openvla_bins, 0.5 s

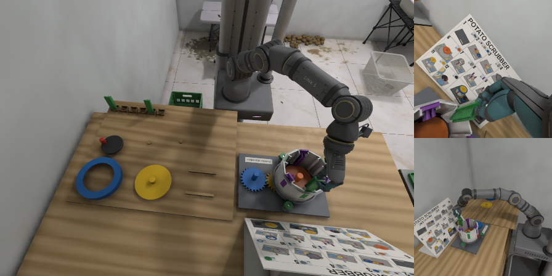R 323 121 581, -6 51 86, -12 85 -51, 0, tips 11 33 104, 19 45 105, 6 46 104. Base. Camera 1621, 0 -53 -85

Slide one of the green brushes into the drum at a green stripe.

128 148 160 128 128 128 0 129 128 128 128 128 128 128 128 128 128 128 128
